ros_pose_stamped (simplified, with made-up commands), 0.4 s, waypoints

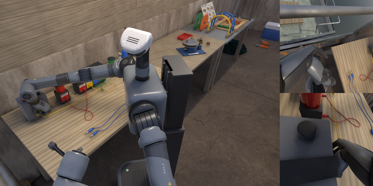R 681 -256 40, 49 -11 -86, -87 -13 -48, 0, tips 9 37 106, 25 57 110, 6 45 64, -14 43 57. L 361 268 241, -12 -85 -52, -57 -37 73, 48, tips 17 -2 124, 28 -90 125, 6 -44 75, -13 -40 66. Base. Camera 170 715 898, -12 -78 -61, -99 15 0
right_pose: {position: {x: 0.6805, y: -0.2563, z: 0.0399}, orientation: {x: -0.716, y: 0.647, z: -0.227, w: 0.131}}
right_gripper: {position: 0.0000}
right_thumb: {thumb_x: 0.0092, thumb_y: 0.0372, thumb_z: 0.1061}
right_index: {index_x: 0.0248, index_y: 0.0572, index_z: 0.1105}
right_middle: {middle_x: 0.0056, middle_y: 0.0450, middle_z: 0.0635}
right_ring: {ring_x: -0.0136, ring_y: 0.0432, ring_z: 0.0568}
left_pose: {position: {x: 0.3614, y: 0.2678, z: 0.2410}, orientation: {x: 0.822, y: -0.290, z: 0.097, w: 0.480}}
left_gripper: {position: 0.0484}
left_thumb: {thumb_x: 0.0171, thumb_y: -0.0022, thumb_z: 0.1239}
left_index: {index_x: 0.0276, index_y: -0.0904, index_z: 0.1246}
left_middle: {middle_x: 0.0056, middle_y: -0.0439, middle_z: 0.0753}
left_ring: {ring_x: -0.0131, ring_y: -0.0400, ring_z: 0.0664}
base: {forward: 0.0000, left: 0.0000, turn_left: 0.000}

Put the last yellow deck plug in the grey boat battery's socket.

right_pose: {position: {x: 0.6794, y: -0.2545, z: 0.0397}, orientation: {x: -0.715, y: 0.647, z: -0.229, w: 0.132}}
right_thumb: {thumb_x: 0.0205, thumb_y: 0.0570, thumb_z: 0.0941}
right_index: {index_x: 0.0228, index_y: 0.0333, index_z: 0.0929}
right_middle: {middle_x: 0.0056, middle_y: 0.0450, middle_z: 0.0634}
left_pose: {position: {x: 0.3634, y: 0.2659, z: 0.2406}, orientation: {x: 0.823, y: -0.289, z: 0.096, w: 0.480}}
left_gripper: {position: 0.0486}
left_thumb: {thumb_x: 0.0175, thumb_y: -0.0030, thumb_z: 0.1236}
left_index: {index_x: 0.0272, index_y: -0.0906, index_z: 0.1246}
left_middle: {middle_x: 0.0056, middle_y: -0.0436, middle_z: 0.0754}
left_ring: {ring_x: -0.0132, ring_y: -0.0400, ring_z: 0.0661}
base: {forward: 0.0002, left: 0.0000, turn_left: -0.002}
